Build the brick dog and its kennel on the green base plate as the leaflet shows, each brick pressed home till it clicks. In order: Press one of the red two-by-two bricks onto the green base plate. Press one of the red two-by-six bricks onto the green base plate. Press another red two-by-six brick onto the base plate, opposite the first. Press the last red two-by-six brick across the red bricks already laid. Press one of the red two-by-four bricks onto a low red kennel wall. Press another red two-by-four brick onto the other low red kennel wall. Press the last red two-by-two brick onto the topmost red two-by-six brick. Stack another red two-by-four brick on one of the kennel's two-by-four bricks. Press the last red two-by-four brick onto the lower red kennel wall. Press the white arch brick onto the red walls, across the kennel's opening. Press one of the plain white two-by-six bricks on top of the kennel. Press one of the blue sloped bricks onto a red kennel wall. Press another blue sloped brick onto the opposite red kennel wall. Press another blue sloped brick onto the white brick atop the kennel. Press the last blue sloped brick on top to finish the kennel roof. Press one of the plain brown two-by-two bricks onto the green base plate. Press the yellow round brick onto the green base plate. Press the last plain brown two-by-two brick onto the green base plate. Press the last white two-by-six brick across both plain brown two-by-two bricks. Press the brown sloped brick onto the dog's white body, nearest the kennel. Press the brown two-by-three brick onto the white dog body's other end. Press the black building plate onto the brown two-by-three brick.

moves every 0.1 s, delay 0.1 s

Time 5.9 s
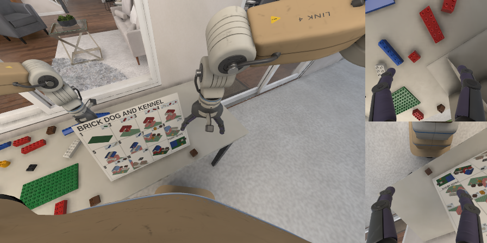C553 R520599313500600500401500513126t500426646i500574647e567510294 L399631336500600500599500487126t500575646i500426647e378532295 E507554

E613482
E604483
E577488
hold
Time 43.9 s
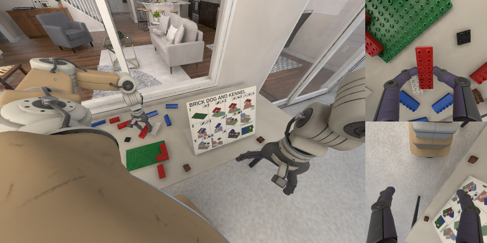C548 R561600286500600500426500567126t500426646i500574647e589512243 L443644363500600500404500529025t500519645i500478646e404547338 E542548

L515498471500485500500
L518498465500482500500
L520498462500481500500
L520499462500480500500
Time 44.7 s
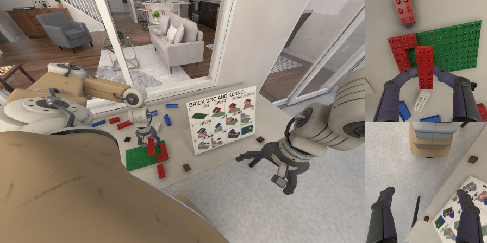C548 R561600286500600499426500567126t500426646i500574647e589512244 L457644337500600500402500480025t500519645i500478646e410552341 E542548

L505505490499493500500
hold
L500500498
hold
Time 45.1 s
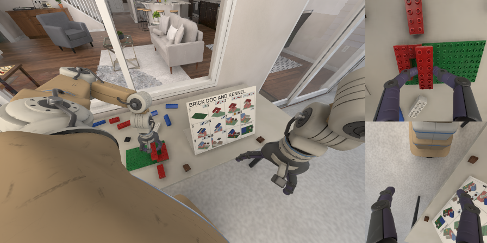C548 R561600286500600500426500567126t500426646i500574647e589512244 L460646332500600500405500470025t500519645i500478646e413555343 E542548

hold
L495500497501500499500
L490502494501499498500
L492505494
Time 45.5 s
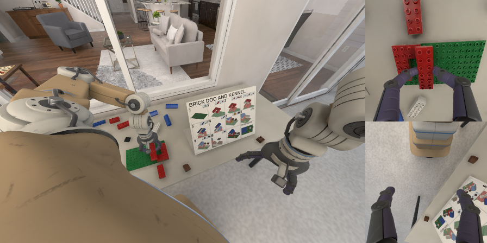C548 R561600286500600500426500567126t500426646i500574647e589512244 L458647331501600500405501470025t500519645i500478646e412555342 E542548

L497508498
L501509499
L502508499
L501506499
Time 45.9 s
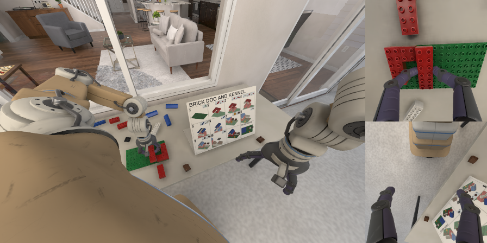C548 R561600286500600500426500567126t500426646i500574647e589512244 L457651331501600500405501469025t500519645i500478646e410555341 E542548

L500504499
L501502499
L500501499
hold
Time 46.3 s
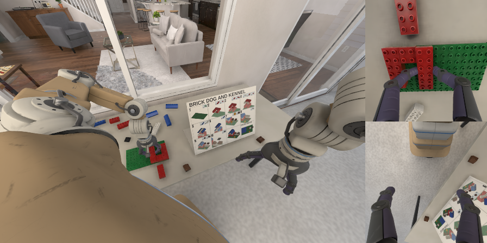C548 R561600286500600500426500567126t500426646i500574647e589512244 L457653331502600500405502469025t500519645i500478646e411557341 E542548

Lt500473487i500544474
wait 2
L500502499
L500503499t500479491i500535483
L500500498t500492497i500513496
L500497498t500501500i500499500
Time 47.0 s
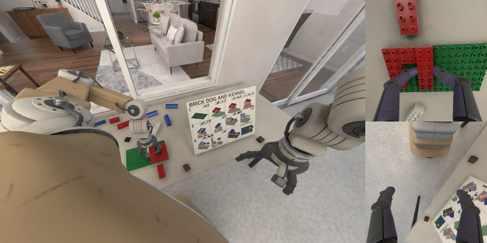C548 R561600286500600500426500567126t500426646i500574647e589512244 L457653331502600500405502469025t500519645i500478646e410557341 E542548

L499497499t500503500i500497500
L500495499t500504500i500496500
L501485498
L501476499500504500500t500506500i500495500
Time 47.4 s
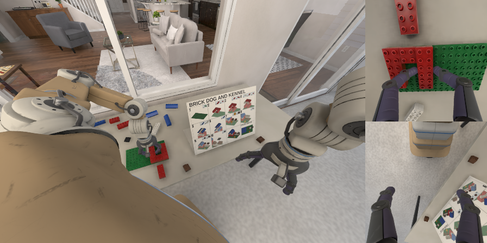C548 R561600286500600499426500567126t500426646i500574647e589512244 L457652331502600500405502469031t500523645i500475646e410556341 E542548

L501482500501522500500t500507500i500494500
L501494499501541500500t500507500
L500498499500550501500t500504501
L500498499500552501500t500502501e504497503
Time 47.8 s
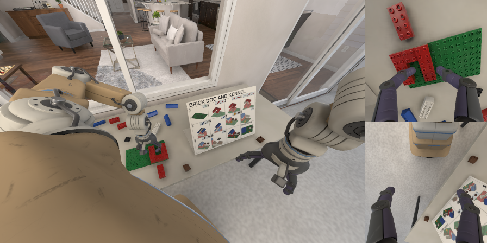C548 R561600286500600500426500567126t500426646i500574647e589512244 L458646331502600500400502501044t500530645i500469646e409554341 E542548

L501499499500552501500
L501499499500551500500
L500498498500552500500
L500499499501548500500
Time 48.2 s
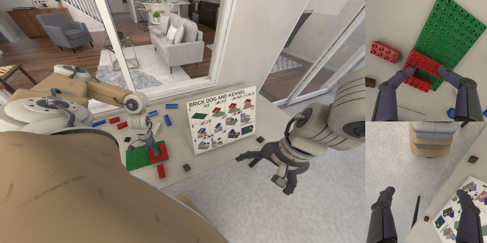C548 R561600286500600500426500567126t500426646i500574647e589512244 L458646331501600499430502572048t500532646i500468646e410553342 E542548

L500504499501530500500
L500508499
L500509498500502501500
L500509498
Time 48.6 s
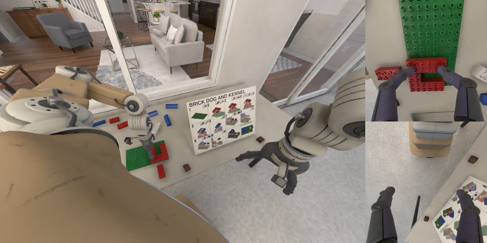C548 R561600286500600500426500567126t500426646i500574647e589512244 L458648331501600499469501595048t500532646i500468646e411554342 E542548

L500508499
L499510498t500502500i500499501
L499510498t500502501
Lt500502501i500497502
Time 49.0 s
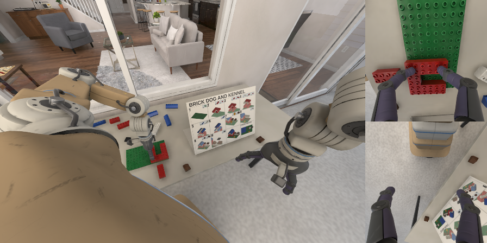C548 R561600287500600500426500567126t500426646i500574647e589512245 L458651332500600500470500595045t500532645i500470645e411556343 E542548

Li500497503
hold
L499508498t500503502
L499510498i500496503
L499512498
Li500495503
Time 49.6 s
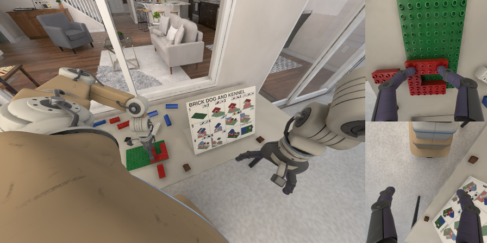C548 R561600287500600500426500567126t500426646i500574647e589512245 L457651332500600500470500595045t500532645i500470645e411556343 E542548

Lt500504502
Li500494504
hold
Li500493504
Lt500504502
L499511499t500506502i500490503
L500503499t500507502i500489503
L501494499i500488503
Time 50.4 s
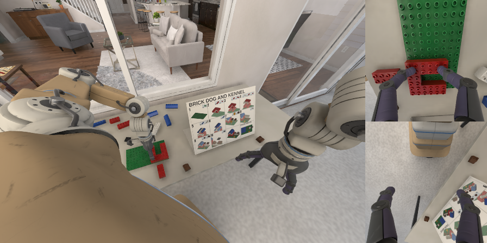C548 R561600287500600500426500567126t500426646i500574647e589512245 L457651332500600500470500595045t500532646i500470646e411556343 E542548

L500486500t500508502i500487503
L497481502t500504501i500493502
L488484510500499500500t500497499i500504499
L479489520500498500500t500493498i500509497
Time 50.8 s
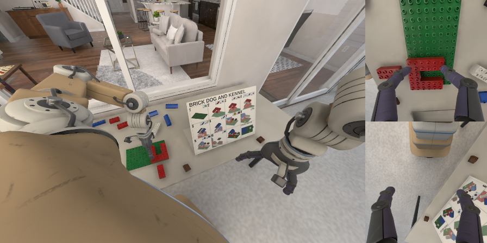C548 R561600286500600500426500567126t500426646i500574647e589512244 L457645332500600499470501595063t500538648i500459650e410553342 E542548

L470493529501496500500i500509497
L465496534501496500500
L463497537500496500500
L461498539500496500500
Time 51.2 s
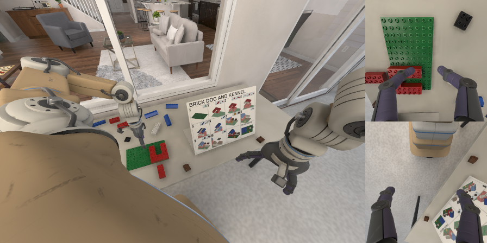C548 R561600286500600500426500567126t500426646i500574647e589512244 L445643344500600499465501594047t500532646i500468647e401545336 E542548

L460498539501496499500
L460498538501495500500
L460498538501495500500
L461498538501496500500
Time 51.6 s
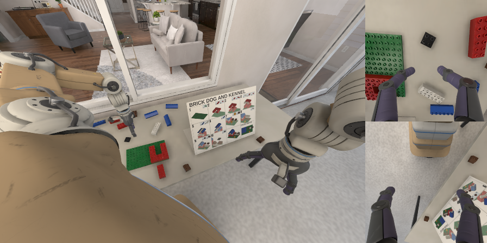C548 R561600286500600500426500567126t500426646i500574647e590512244 L428643361501600499459501591046t500532646i500469646e396541332 E542548

L463498536502496501500
L466499533502496501500
L471499528501496501500
L475499525501497501500
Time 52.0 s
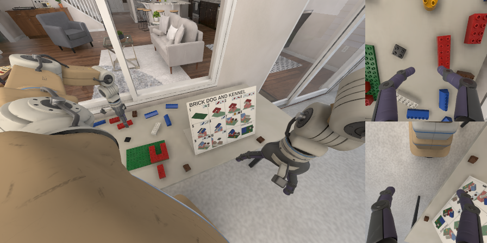C548 R561600286500600500426500567126t500426646i500574647e590512243 L410643379501600500453501588046t500532646i500469646e398543333 E542548

L480498520501498501500
L486498514501498501500
L493499507
hold
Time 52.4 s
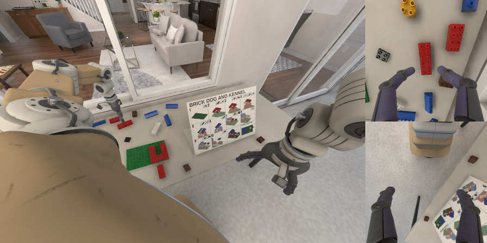C548 R561600286500600500426500567126t500426646i500574647e590512243 L402643387501600500450500587046t500532646i500469646e404548338 E542548

L500498498
hold
hold
L500499498500500500500
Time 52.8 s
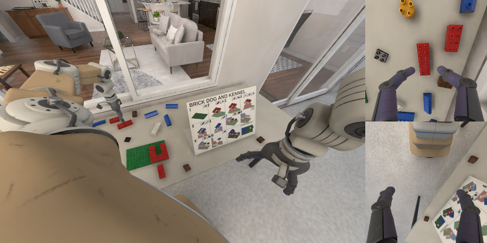C548 R561600286500600500426500567126t500426646i500574647e590512243 L402643388500600501450500587046t500532646i500469646e405548339 E542548

L500503497
L501511497
L501518496500499500500
L501522496
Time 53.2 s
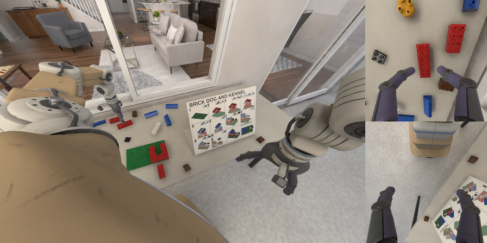C548 R561600286500600500426500567126t500426646i500574647e590512243 L402647388501600500450500587046t500532646i500469646e406550339 E542548

L501519496500499500500e510511504
L500514496
L501508497t500495500i500505500
hold
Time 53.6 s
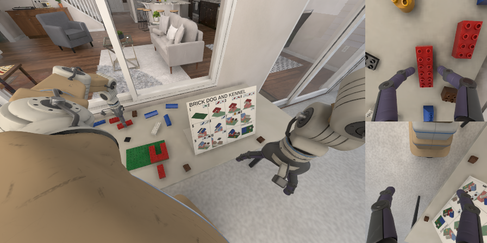C548 R561600286500600500426500567126t500426646i500574647e590512243 L402654387501600500449501586046t500532646i500469646e409554340 E542548

Lt500495500i500505500
L500498498t500495500i500505500
Lt500495500i500505500
Lt500495500i500505500
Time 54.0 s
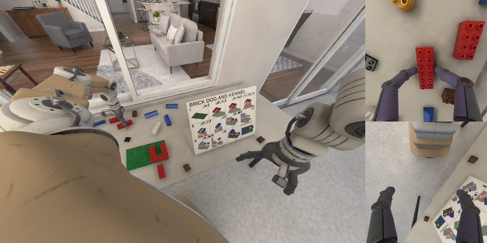C548 R561600286500600500426500567126t500426646i500574647e590512243 L402655387501600500449500586033t500525646i500475646e409555340 E542548

Lt500495500i500505500
Lt500495498i500507498
Lt500484493i500524490
Lt500474487i500539479
L501493498t500471486i500542476
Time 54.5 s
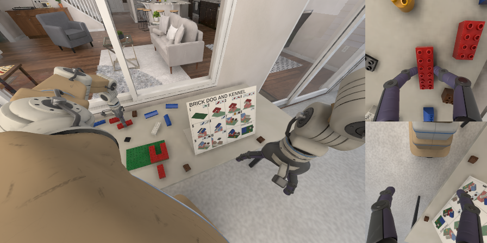C548 R561600286500600500426500567126t500426646i500574647e590512243 L402655387501600500449500586027t500521646i500478646e409555340 E542548

L501484498t500471486i500542476
L506479492
L516480483500501500500t500472486
L526483473500502500500
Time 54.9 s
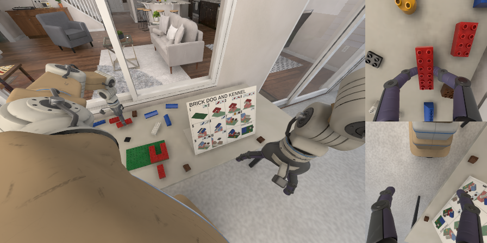C548 R561600286500600499426500567126t500426646i500574647e590512243 L403651386500600500449500586025t500520645i500479646e406551339 E542548

L534488466500503500500
L540492461500504500500
L543494459499505499500
L544496459499504499500
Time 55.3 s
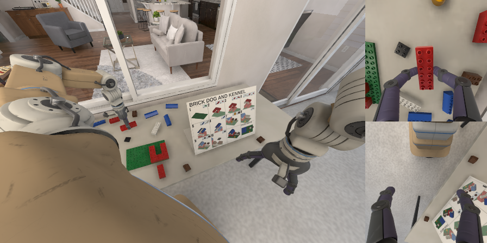C548 R561600286500600499426500567126t500426646i500574647e590512243 L415646375500600501452499588025t500520645i500479646e397542333 E542548

L544497458499504499500
L544496457499505499500
L543496459499505499500
L543497459499504500500
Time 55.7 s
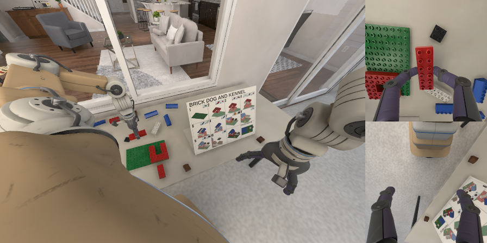C548 R561600286500600499426500567126t500426646i500574647e589512243 L436644355500600501459499591025t500520645i500479646e398542333 E542548

L542497460499504500500
L540496462500504500500e528521518
L536497466500503500500e533518519
L532498469499503500500
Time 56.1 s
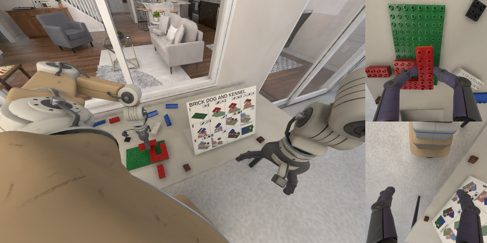C548 R561600286500600499426500567126t500426646i500574647e589512244 L454643338500600501465499594025t500520645i500479646e407551340 E542548

L527499474499503500500e534513515
L520501480e529508512
L512503488500501500500e520505507
L506504493500501500500e510503503
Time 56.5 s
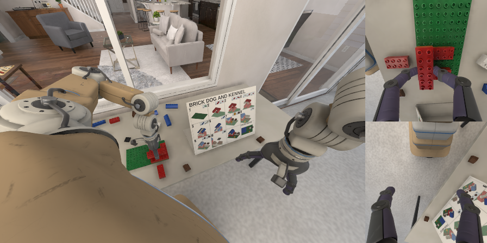C548 R561600286500600500426500567126t500426646i500574647e589512244 L466644327501600500468500595025t500520645i500479646e421556346 E542548

hold
hold
hold
hold
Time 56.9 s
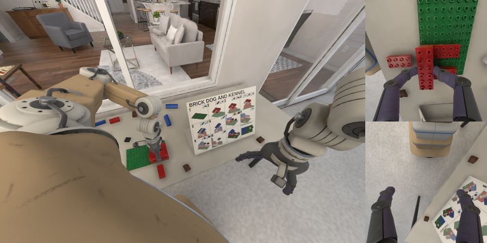C548 R561600286500600500426500567126t500426646i500574647e589512244 L468645326501600500469500595025t500520645i500479646e424557347 E542548

L501503500499501500500
L501508502498501500500
L500507502498501500500
L500503500
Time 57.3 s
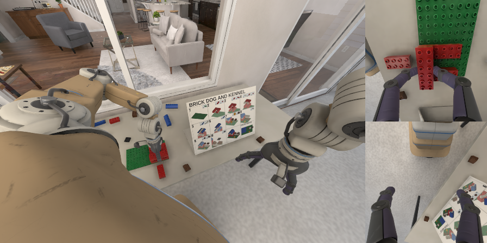C548 R561600286500600500426500567126t500426646i500574647e589512244 L468648326500600498470502595025t500520645i500479646e423558347 E542548

L500501498
L501501498
hold
hold
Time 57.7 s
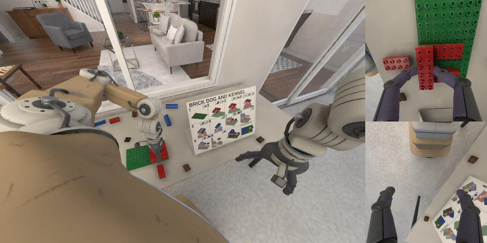C548 R561600286500600500426500567126t500426646i500574647e589512244 L468649326500600498470502596025t500520645i500479646e423559346 E542548

L500502499
L500503499t500479491i500533484
L500500499t500493498i500512497
L500497499t500501500i500499500
L500497499t500503500i500497500
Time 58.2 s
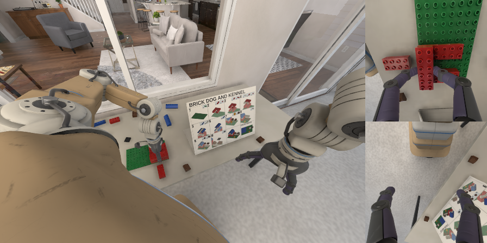C548 R561600286500600500426500567126t500426646i500574647e589512244 L468649326501600498470502595025t500520645i500478646e423559347 E542548

L500495499t500504500i500497500
L500484498i500498500e503489504
L500475497501504500500t500506500i500495500e505480507
L500481498501522500500t500507500i500494500e506481506
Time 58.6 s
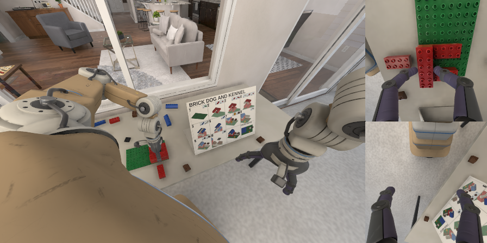C548 R561600286500600500426500567126t500426646i500574647e589512244 L468646326501600498470502595033t500524645i500475646e423556347 E542548

L500493498500541501500e506492504
L500498498500550501500t500504501e508496503
L500499499500551501500i500498500e507494504
L500498499500552500500
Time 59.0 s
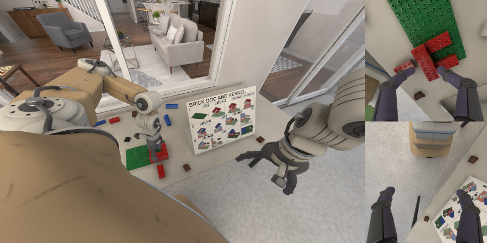C548 R561600286500600499426500567126t500426646i500574647e589512244 L468641326500600498521502598045t500531645i500469646e426551349 E542548

L500498498500551500500
L500499498501552500500
L500500499501548500500
L500504499500530500500
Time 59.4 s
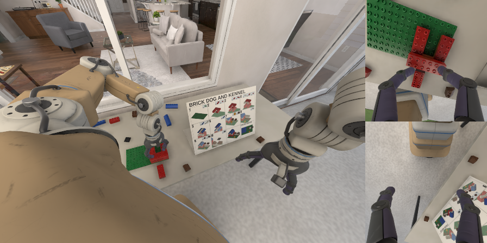C548 R561600286500600500426500567126t500426646i500574647e589512244 L468642326499600499584501554047t500532646i500468646e427551350 E542548

L500508499500509500500
L500510498
L500511498e503504500
L499510498
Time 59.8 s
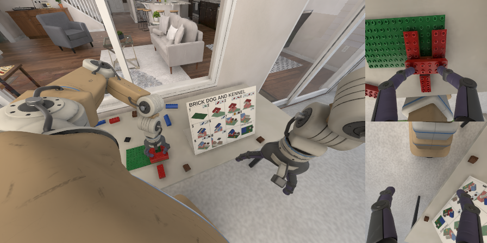C548 R561600286500600500426500567126t500426646i500574647e589512244 L468645326499600500596501530046t500531646i500469646e428553349 E542548

L499513498t500503501
Li500500502
Lt500504502
L499510498t500505502i500500503
